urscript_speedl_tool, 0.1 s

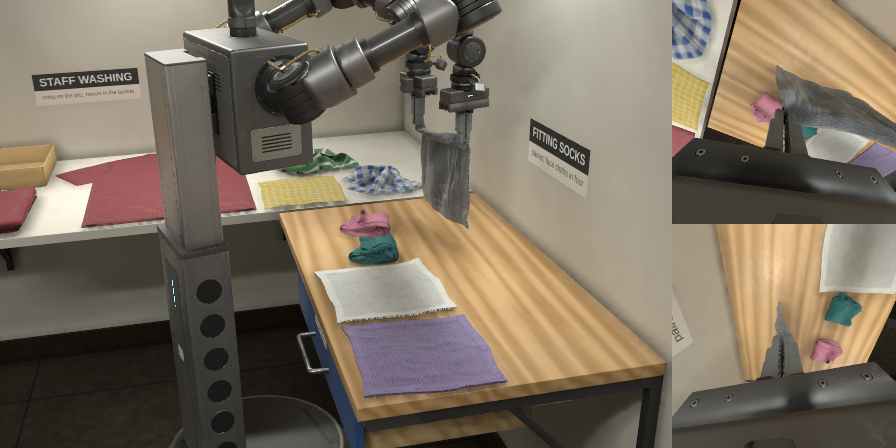R 286 513 1826, 0 100 0, -90 0 -44, 4. L 196 512 2012, -1 100 0, 45 0 -89, 4. Base. Camera 1608, -1 37 93, 100 3 0

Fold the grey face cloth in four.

speedl(in_tool([0.000, 0.000, 0.000, 0.00, 0.00, 0.00]), a=5) # right
rq_move(251) # right
speedl(in_tool([0.000, 0.000, 0.000, 0.00, 0.00, 0.00]), a=5) # left
rq_move(255) # left
set_base([0.000, 0.000, 0.00])
